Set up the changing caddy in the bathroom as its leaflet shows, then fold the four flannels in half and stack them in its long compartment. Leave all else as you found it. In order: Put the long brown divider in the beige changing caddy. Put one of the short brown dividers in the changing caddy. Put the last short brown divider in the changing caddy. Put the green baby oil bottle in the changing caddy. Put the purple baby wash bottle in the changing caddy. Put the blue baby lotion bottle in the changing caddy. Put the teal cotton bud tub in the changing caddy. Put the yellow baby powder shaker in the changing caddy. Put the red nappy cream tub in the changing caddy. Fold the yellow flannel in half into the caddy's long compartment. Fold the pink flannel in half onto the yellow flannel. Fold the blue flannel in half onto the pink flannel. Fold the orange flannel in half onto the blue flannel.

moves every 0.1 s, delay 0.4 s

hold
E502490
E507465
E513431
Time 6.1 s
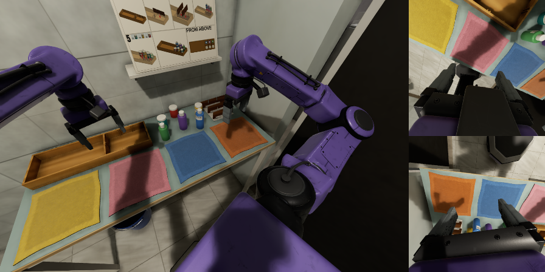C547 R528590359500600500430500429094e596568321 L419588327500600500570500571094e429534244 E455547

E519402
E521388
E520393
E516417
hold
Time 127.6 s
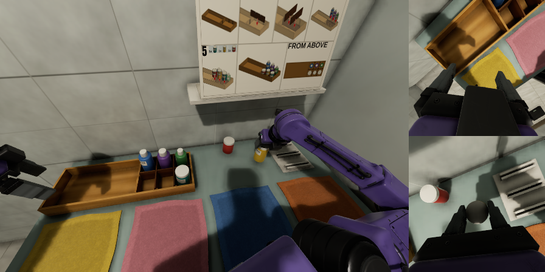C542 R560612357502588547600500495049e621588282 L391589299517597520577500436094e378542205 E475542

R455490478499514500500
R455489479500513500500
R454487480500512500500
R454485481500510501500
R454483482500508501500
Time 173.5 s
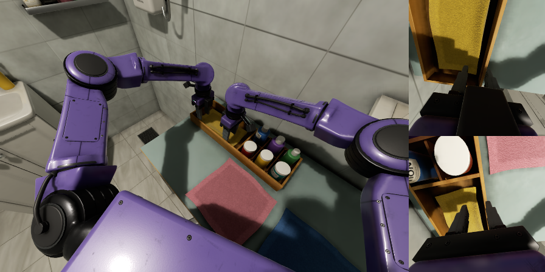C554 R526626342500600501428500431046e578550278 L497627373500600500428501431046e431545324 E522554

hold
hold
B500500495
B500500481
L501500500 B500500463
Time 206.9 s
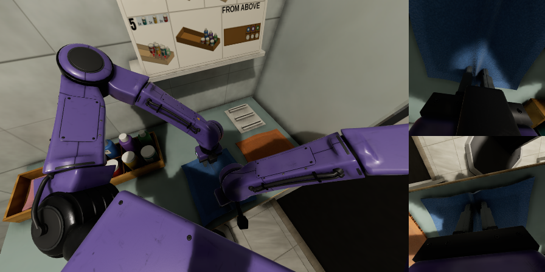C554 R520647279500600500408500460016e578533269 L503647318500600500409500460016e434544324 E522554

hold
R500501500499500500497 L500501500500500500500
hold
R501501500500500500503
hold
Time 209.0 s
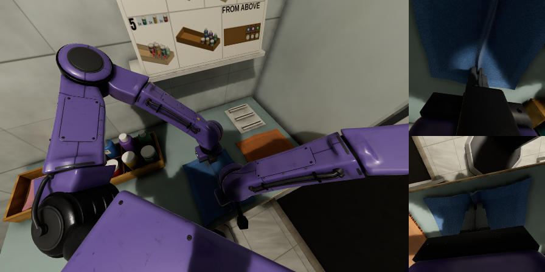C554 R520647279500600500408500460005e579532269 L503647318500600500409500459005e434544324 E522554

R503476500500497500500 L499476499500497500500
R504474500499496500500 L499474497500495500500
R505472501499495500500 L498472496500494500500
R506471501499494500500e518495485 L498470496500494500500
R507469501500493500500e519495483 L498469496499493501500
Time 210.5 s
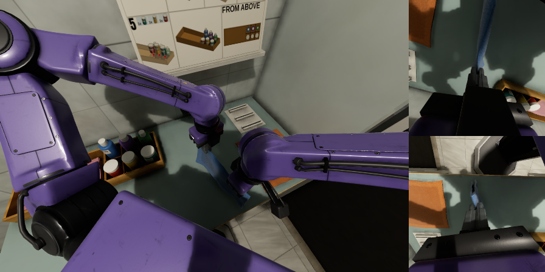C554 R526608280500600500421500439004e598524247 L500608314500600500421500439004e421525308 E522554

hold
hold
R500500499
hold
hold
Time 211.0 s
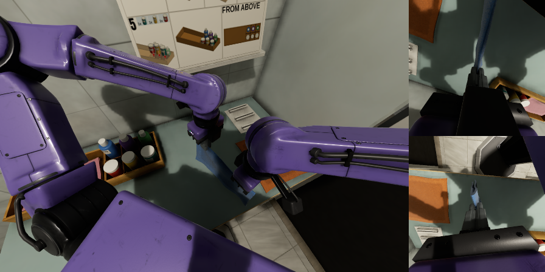C554 R527604281500600500423500436004e599524246 L500604313500600500423500436004e420525307 E522554

hold
hold
hold
hold
hold
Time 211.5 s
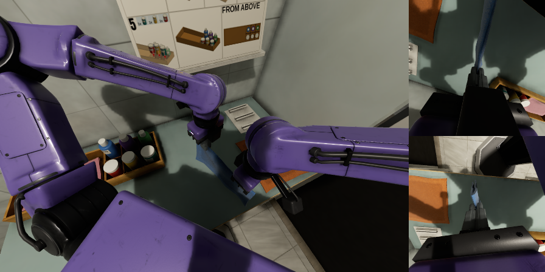C554 R527604280500600500423500436004e599524246 L500604313500600500423500436004e420525307 E522554

hold
hold
hold
hold
hold
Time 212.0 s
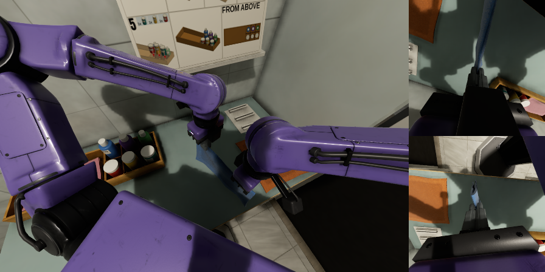C554 R527604280500600500423500436004e599524246 L500604313500600500423500436004e420525307 E522554

hold
hold
hold
B500500504
B500500512
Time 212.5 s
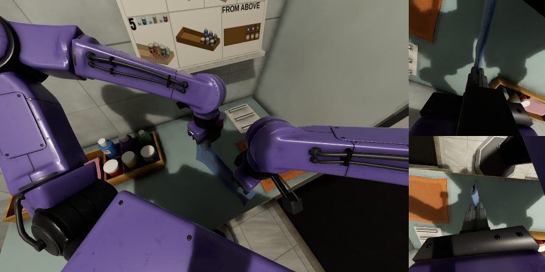C554 R527604280500600500423500436004e599524246 L500604313500600500423500436004e420525307 E522554

B500500522
B500500531
B500500539
L499500500 B500500546
R499500500 L499500500 B500500553
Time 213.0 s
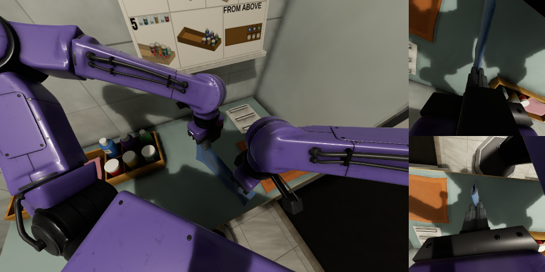C554 R527604281500600500423500436004e599524247 L500604313500600500423500436004e418525306 E522554

B500500559
L499500500500499500500 B500500565
R499499500500499500500 B500500570
B500500574
R500500500 B500500577
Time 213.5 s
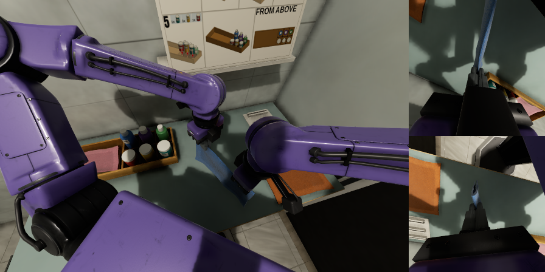C554 R527604281500600500423500436004e598524248 L500604313500600500423500436004e417525305 E522554

B500500580
B500500582
B500500583
B500500583
B500500582
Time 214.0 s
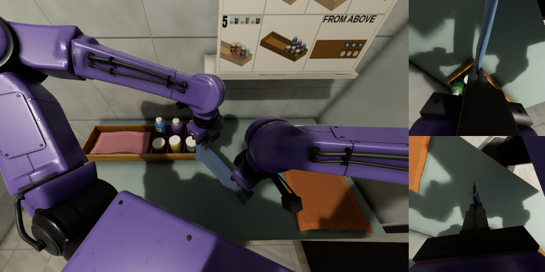C554 R527604281500600500424500436004e598524249 L500604313500600500424500436004e417525304 E522554

B500500580
B500500577
B500500574
B500500569
B500500563
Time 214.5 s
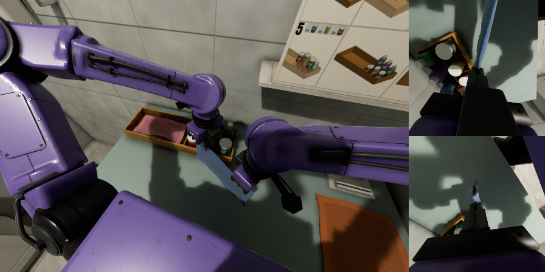C554 R527604281500600500424500436004e598524249 L500604313500600500424500436004e417525304 E522554

B500500557
B500500551
B500500544
B500500536
B500500528
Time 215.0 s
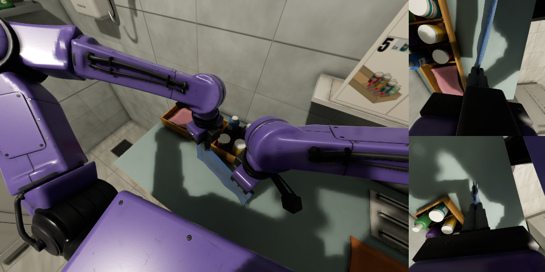C554 R527604281500600500423500436004e599524248 L500604313500600500424500436004e418525305 E522554

B500500520
R501500499 L501500500 B500500512
hold
hold
hold
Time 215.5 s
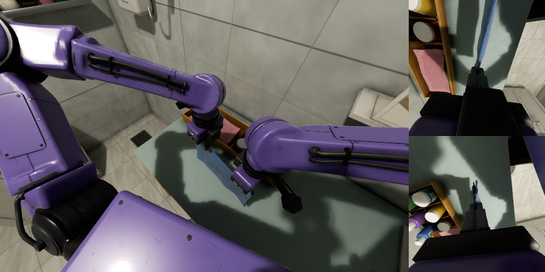C554 R527604281500600500423500436004e599524247 L500604313500600500424500436004e419525306 E522554

hold
hold
R497499508 L497499507
R494498516501499499500 L493498515501499499500
R490497528501498498500 L488497527501498499500
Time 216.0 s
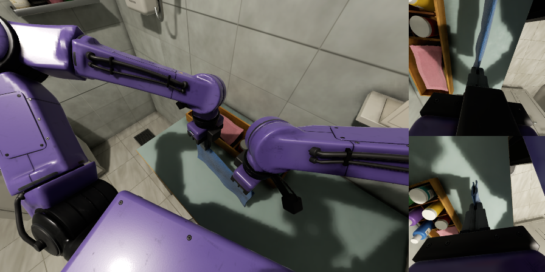C554 R527604281500600500423500436004e599524246 L500604313500600500424500436004e420525307 E522554

R486497537502497498500 L484497535502497498500
R484496542502497498500e478504524 L482496539502497498500
R485496542503497498500e477506524 L481496540502497498500
R485496542503497498500e476506523 L482496540502498498500
R486496542503497498500e475506522 L483496539503498498500
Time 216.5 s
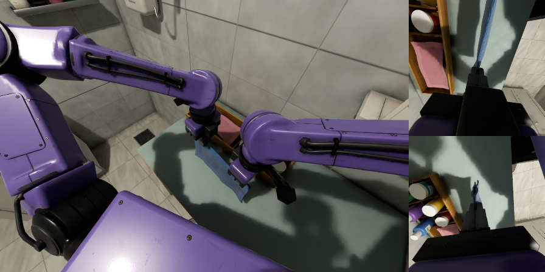C554 R524604288501600500424501435004e594523252 L497604320501600501424502435004e415528307 E522554

R486496542503498498500e475507521 L483496539503497498500
R488496542503498498500e476508519 L485496540503497498500
R493496543503498497500e477509517 L490496541503497498500
R499497543504498496500e480510516 L497497541504498497500
R506497543505498496500e484510513 L504497541504498496500
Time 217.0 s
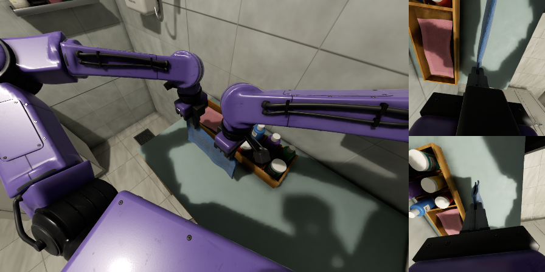C554 R517602307504600504427506432004e582526262 L489602338505600504427506432004e408534307 E522554

R511497542505498496500e488510511 L510497540505499496500
R516497540505499495500e491509509 L515497539505499495500
R521498538506499494500e493509508 L520497537506499495500
R524498536506499494500e497508506 L523498535506499494500
R526499534506499495500e499508506 L526498533506500494500
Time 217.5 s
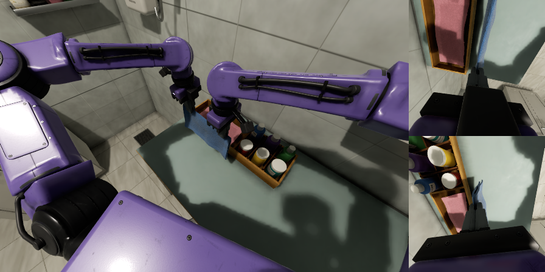C554 R516600327509599509430513430004e574531269 L486600357509599509430513430004e410537311 E522554

R528498533506500495500e499507505 L527498532506500494500
R528499532506500495500e499508505 L528499531506500495500
R527498531506500494500e498510506 L528499531506500495500
R527499531505500494500 L527498530506500494500
R526499530505500495500 L526498529506500494500
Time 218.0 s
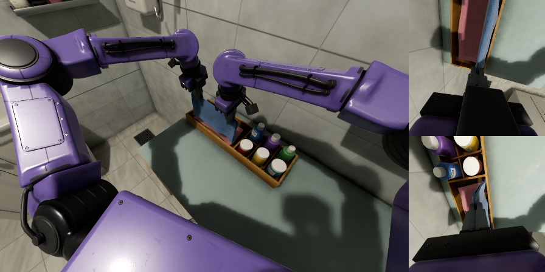C554 R526600344517597517432523431004e572535273 L495600374517597516432523431004e420538317 E522554

R525499529505500495500 L525499529506500495500
R525499528506500495500 L525500528505500495500
R524501527505500495500 L525500527505500495500
R523503526505500496500 L523502526505500495500
R521505525505500496500 L522504524505500496500
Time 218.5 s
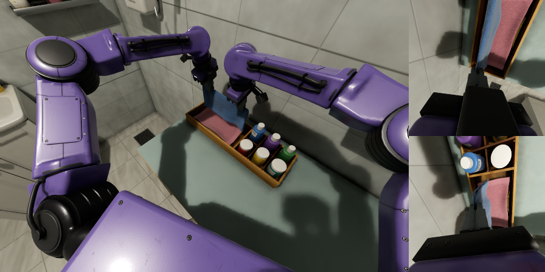C554 R538599359524594524434534433004e570540276 L508599389524594524434534433004e431541322 E522554

R517510520504500496500e499516507 L517510519504500496500
R512516514503500497500e500515506 L512516513
R507520507 L507521507502500498500
R503521503 L503521503
R501519500 L501518500e498510504
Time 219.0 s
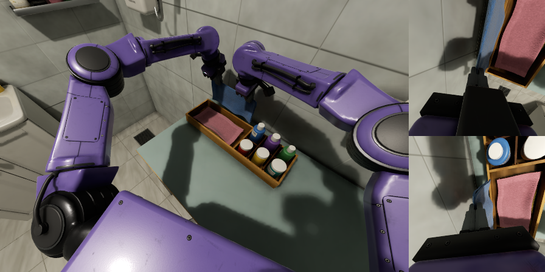C554 R548600371530590531437543436004e568546279 L518600401530590530436543436004e443546325 E522554

R500514499 L500514499e497508503
R500508499
L500503500
hold
hold
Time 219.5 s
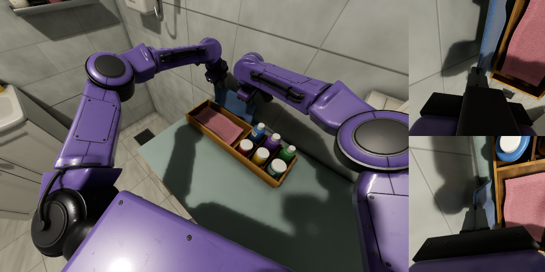C554 R550610374532589532437545436004e568550280 L520610404532589532437545437004e444551327 E522554

hold
hold
hold
hold
hold
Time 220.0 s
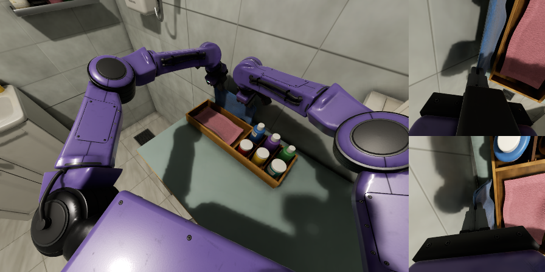C554 R550611374532589532437545436004e568550281 L520611404532589532437545437004e443551327 E522554

hold
hold
hold
hold
hold
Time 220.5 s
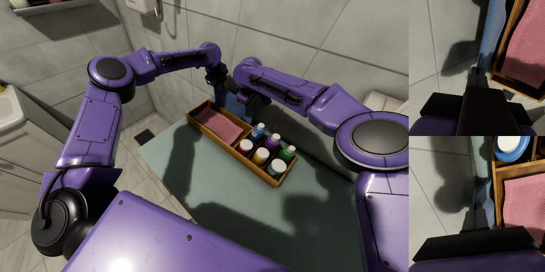C554 R550611374532589532437545436004e568550281 L520611404532589532437545437004e443551327 E522554

hold
hold
hold
hold
hold
hold
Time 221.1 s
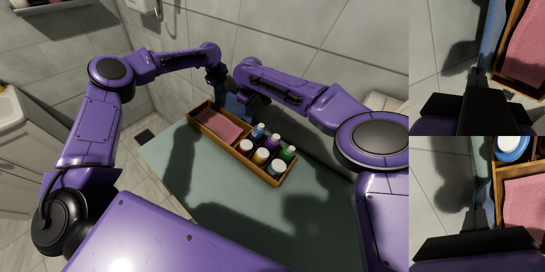C554 R550611374532589532437545436004e568550281 L520611404532589532437545437004e443551327 E522554

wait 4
R497501497 L496501497499500500500
R493503493499500501500 L493503493499500501500
R488506488498500502500 L488506488498500502500
R484507484497500503500 L485507484497500503500
R483508482497500503500 L482508482496500503500
R483509482496500503500 L482509482496500504500
R483510482496500503500e503500500 L482510483496500504500
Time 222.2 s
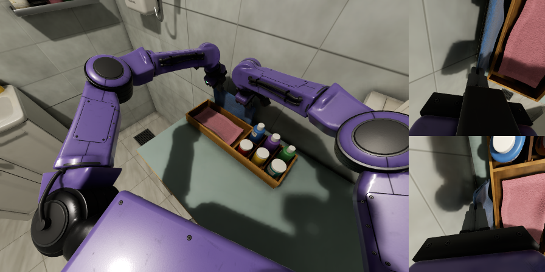C554 R548612371530590531437543436004e569549280 L518612401531590531437544436004e441551327 E522554

R483510483496500504500 L483511483496500504500
R484512483496500504500 L484511483496500504500
R484513484496500505500 L485512484496500504500
R485514485495500505500 L485514485496500505500
R486515486495500505500 L486515486495500505500
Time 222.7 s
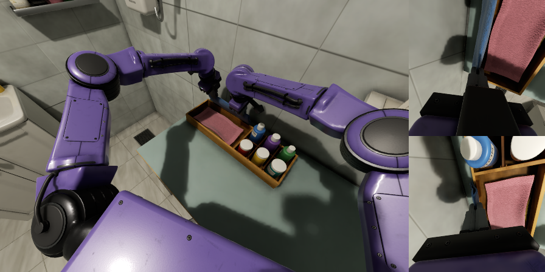C554 R540617363526593526435537434004e570548279 L510617393526593526435536434004e434548325 E522554

R487515487495500505500 L487516487495500505500
R488515487495500505500 L488516487495500505500e495506501
R488515488495500505500 L488516488495500505500e496506501
R489516489495500505500 L489516489495500504500
R491517490495500504500 L491516490495500504500
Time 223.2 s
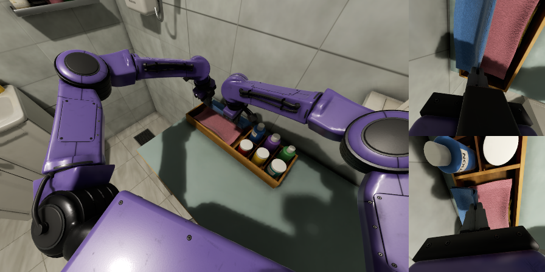C554 R533624356519596519432527431004e570549280 L503623386519596519432527431004e430548325 E522554

R492516492495500504500 L492516492495500505500
R493516492495500505500 L493516493496500505500
R494515493496500505500e504512503 L493514493496500505500
R494513493496500504500e504510501 L494513493496500504500
R493511493496500504500e502510502 L493511493496500504500
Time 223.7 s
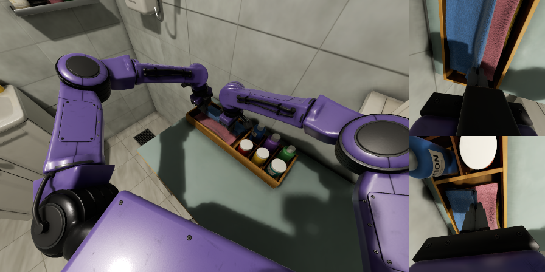C554 R529631352512599512431517430004e571553281 L498631381512599512431517430004e430550325 E522554

R493508493496500504500e501508502 L493509493496500504500
R493507493496500504500e502507501 L493507493496500504500
R495505494497500503500e502506501 L494505494497500503500
R496504495498500502500 L496504496498500502500
L497502497
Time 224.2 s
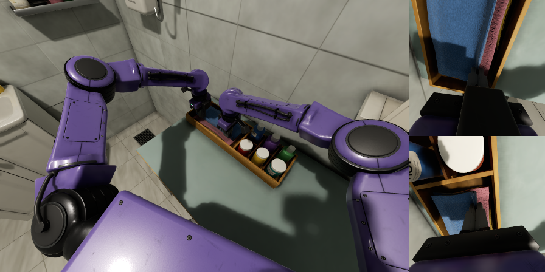C554 R525637348505600505430508429004e572557282 L495637378506600506430508429004e431551326 E522554

R498501499499500501500 L499501499499500501500
hold
L500500500
R500500499
hold
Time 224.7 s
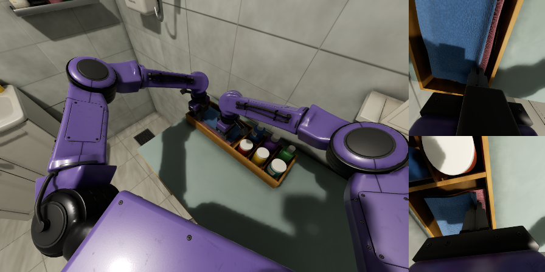C554 R524638347503600503430504429004e572559282 L494638377503600503430504429004e431552326 E522554

hold
hold
hold
hold
R501500500500500500510 L500500500500500500510
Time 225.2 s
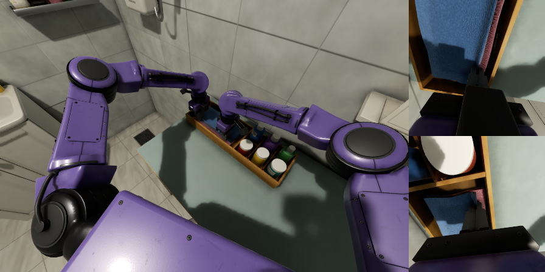C554 R524638347502600502430503429004e572559282 L494638377503600502430504429004e432552326 E522554

R501500500499500500516 L500500500499500501516
R501499501499500501500
L501499501499500501500
hold
L501499500
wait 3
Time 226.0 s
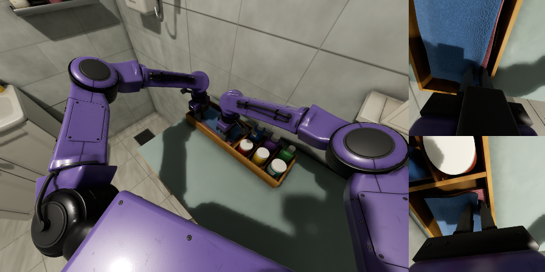C554 R524638347502600501430502429020e572559282 L494638377502600501430502429020e433552327 E522554

R500497500 L500497500
R500493500 L500493500
R500488500499500501500 L500488500499500501500
R500485499 L500484499
R501481498 L500481498
R501479496499500501504 L500480496500500501504
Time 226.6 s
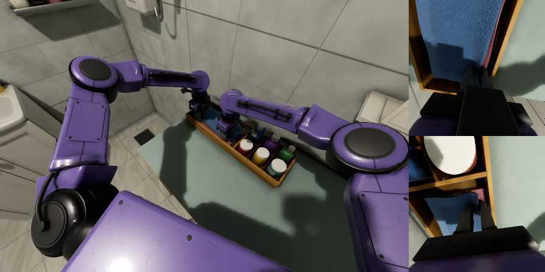C554 R524637347501600501430502429020e572559282 L494637377502600501430502429020e433551326 E522554

R501478491 L500478491
R501478486500500500504 L501477485499500500507
R501477481e514481490 L501476480499499500500
R502475476500499500505e517481488 L501476475500499500505e488486491
R504476472 L503477472500499500500e488486490
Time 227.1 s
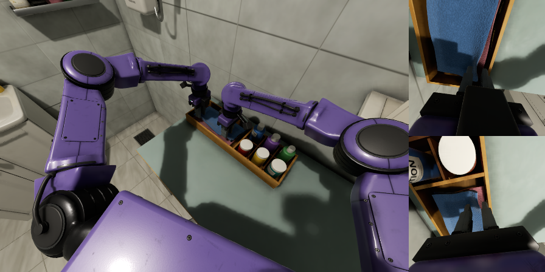C554 R524628345500600500430500429024e574554280 L494629375500600501430500429024e432547325 E522554

R507478469499499500503 L505478468e490485490
R510481467499499500500 L509481465499499500500e495484490
R513484464 L512484463499499500505e498485491
R516488462499498500500 L515488461500498501500e502485491
R519490461499498500504 L517489460
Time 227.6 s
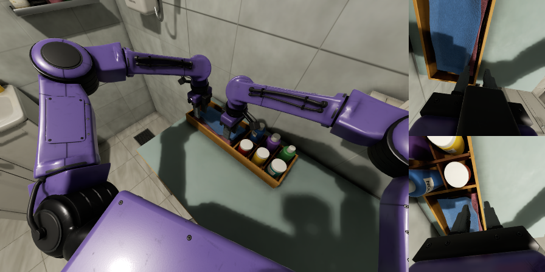C554 R526618334500600501431500428036e582544274 L495618364500600500431501428033e427540320 E522554

R520492460 L519491459500498500500
R521492460500499500500 L519492458499499500503
R522493459499499500500e529493470 L519493458499499500500
R522493459499498500503e529496468 L520493457499499500500
R522493458e527497467 L520493457499498500500
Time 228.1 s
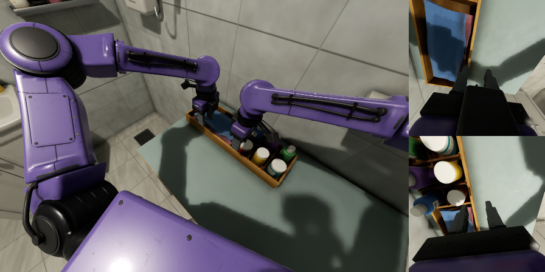C554 R533612317500600500432500426040e595536263 L502612346500600501433501426038e427532316 E522554

R522493458e526497464 L520493457500498500504
R522493458499498499500e525499462 L520492457
R521493460499498499503e523502463 L519493458500499500500
R518494466 L516494464499499500500
R514496474499499500500 L512495473
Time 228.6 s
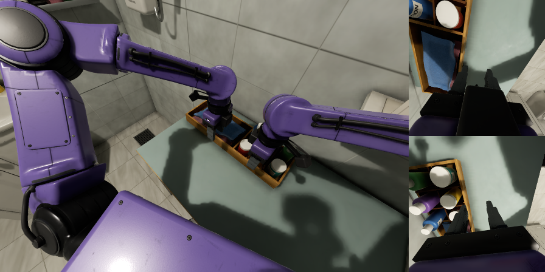C554 R543608298500600501434500425043e608534248 L511608326500600500435500424045e434525311 E522554

R508498486 L507497485499499499500
hold
hold
hold
hold
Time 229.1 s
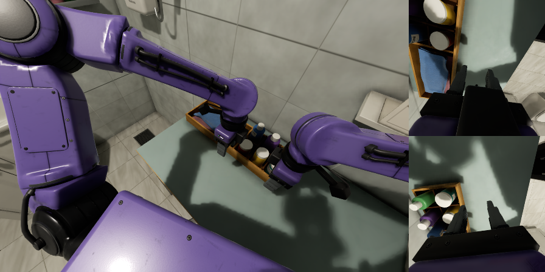C554 R550606284500600500436500423046e616535234 L518606311500600500436500423045e440520307 E522554

R500500499
B500500497
B500500490
B500500481
B500500473
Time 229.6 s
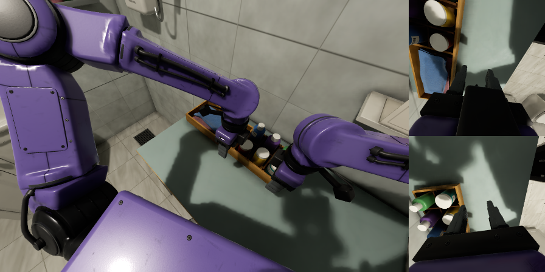C554 R551606283500600500436500423046e616535234 L518606311500600500436500423045e440520307 E522554

B500500466
R501500499 B500500459
L501500500 B500500452
B500500446
B500500441
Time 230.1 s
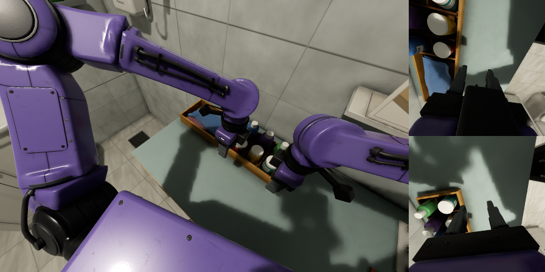C554 R551606283500600500436500423046e616535233 L518606311500600500436500423045e440520307 E522554

B500500435
L500500499 B500500430
B500500426
B500500424
B500500421
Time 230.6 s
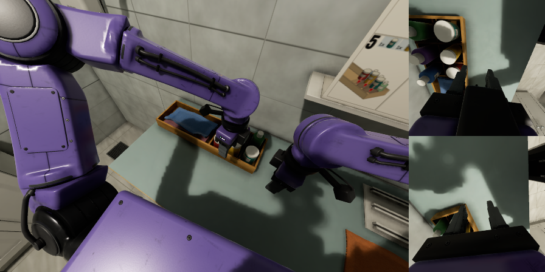C554 R551606283500600500436500423046e616535233 L519606311500600500436500423045e440520307 E522554

B500500418
B500500416
R501500499 B500500416
L501500500500501500500 B500500416
B500500416
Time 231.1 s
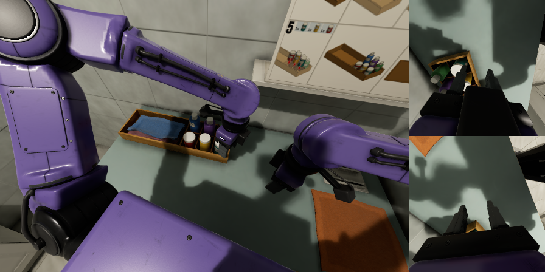C554 R551606283500600500436500423046e616535233 L519606311500600500436500423045e440520307 E522554

B500500418
B500500420
R499499500 B500500423
B500500427
B500500432
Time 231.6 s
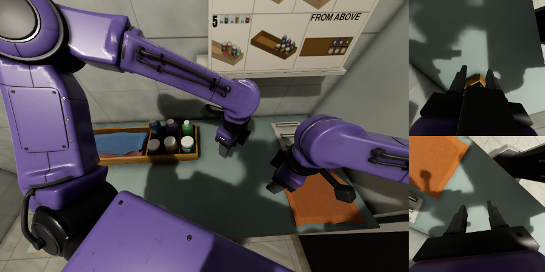C554 R551606283500600500436500423046e616535233 L519606311500600500435500424045e440520307 E522554

L499500500 B500500436
B500500441
B500500447
L499499500 B500500454
B500500460
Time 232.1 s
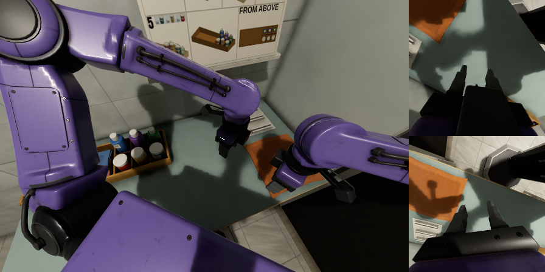C554 R551606283500600500436500423046e616535233 L519606311500600500435500424045e441520307 E522554

R499500501 B500500467
L499500500500499500500 B500500474
B500500482
B500500490
L499500500
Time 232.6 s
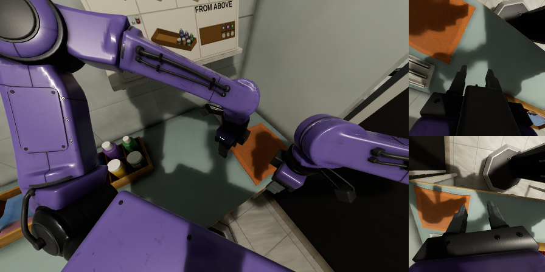C554 R551606283500600500436500423046e616535233 L518606311500600500435500424045e440520307 E522554

hold
hold
hold
R500500500
hold
